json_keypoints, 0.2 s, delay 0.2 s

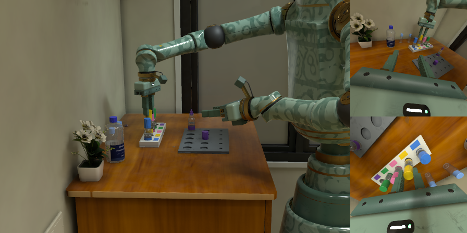R 625 -262 118, -1 0 -100, 58 81 -1, 24. L 440 73 190, 69 -69 -20, -71 -71 0, 52. Base. Camera 666 1384 520, -8 -96 -25, -100 9 -2
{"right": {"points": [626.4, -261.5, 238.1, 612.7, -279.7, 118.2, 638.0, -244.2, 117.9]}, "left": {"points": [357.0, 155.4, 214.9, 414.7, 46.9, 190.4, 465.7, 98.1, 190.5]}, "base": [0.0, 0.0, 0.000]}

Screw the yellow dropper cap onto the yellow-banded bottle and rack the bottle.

{"right": {"points": [625.7, -261.3, 233.5, 615.0, -275.5, 113.6, 634.6, -248.1, 113.3]}, "left": {"points": [357.0, 155.5, 215.0, 414.7, 46.9, 190.4, 465.8, 98.2, 190.5]}, "base": [0.0, -0.1, 0.000]}
